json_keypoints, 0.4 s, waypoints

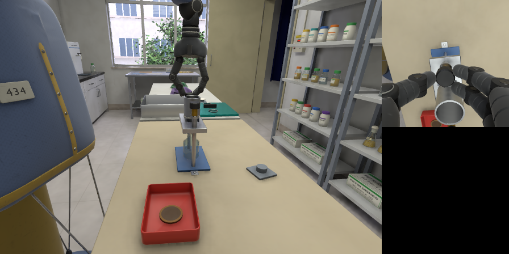R 461 318 240, 0 0 -100, 98 18 0, 24, tips 0 -26 177, 15 21 178, -15 20 178. Base. Camera 626 -398 368, -20 92 -34, 97 22 2
{"arm": {"points": [460.9, 317.7, 360.0, 439.1, 313.6, 240.0, 482.5, 321.4, 240.0], "thumb": [0.0, -26.1, 176.6], "index": [15.2, 20.6, 178.2], "middle": [-15.2, 20.4, 177.7]}, "base": [0.0, 0.0, 0.000]}

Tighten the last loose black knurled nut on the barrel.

{"arm": {"points": [460.9, 318.0, 358.6, 450.1, 323.7, 238.6, 472.8, 312.6, 238.6], "thumb": [0.0, -1.3, 166.7], "index": [15.2, 3.4, 170.9], "middle": [-15.2, 3.9, 171.0]}, "base": [0.0, -0.1, 0.000]}
